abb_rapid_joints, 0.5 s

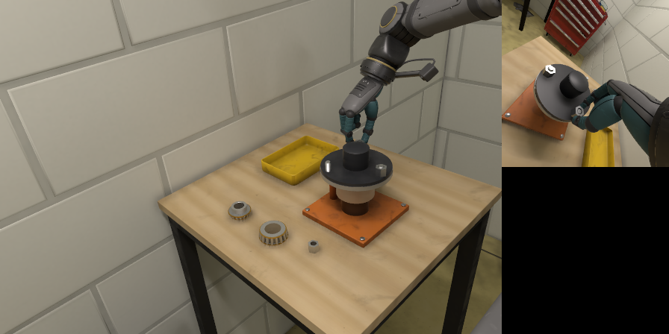R joints 6 20 -12 93 43 74 -107, 478 -5 130, 0 0 -100, 25 97 0, 8, tips 13 24 104, 14 53 106, 6 36 54. Torso joints 449. Base. Camera 67 561 504, 69 -52 -51, -65 -75 -12
MoveAbsJ [5.5,19.6,-11.8,93.3,42.6,74.4,-106.5], vmax, fine, tool0;
g_MoveTo 8.1;
Set_thumb [13.4,23.8,104.3];
Set_index [14.2,52.6,105.7];
Set_middle [5.7,36.4,54.3];
Set_torso [449.3];
Set_base [0.0,0.0,0.0];

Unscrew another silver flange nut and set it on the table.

MoveAbsJ [-4.1,-2.0,-11.6,119.7,23.0,28.9,-35.6], vmax, fine, tool0;
g_MoveTo 12.8;
Set_thumb [13.4,21.1,104.3];
Set_index [13.2,57.6,105.7];
Set_middle [5.7,36.4,58.3];
